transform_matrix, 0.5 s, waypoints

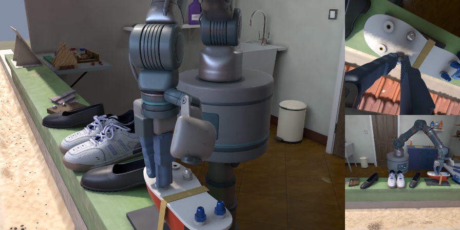R 621 226 144, -2 0 -100, 29 96 0, 12. Base. Camera 1060 598 470, -74 -59 -33, -62 79 -1
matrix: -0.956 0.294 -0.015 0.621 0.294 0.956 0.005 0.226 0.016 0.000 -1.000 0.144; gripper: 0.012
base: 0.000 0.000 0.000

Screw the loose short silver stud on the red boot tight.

matrix: -0.085 0.996 -0.012 0.627 0.996 0.085 -0.004 0.219 -0.003 -0.012 -1.000 0.142; gripper: 0.009
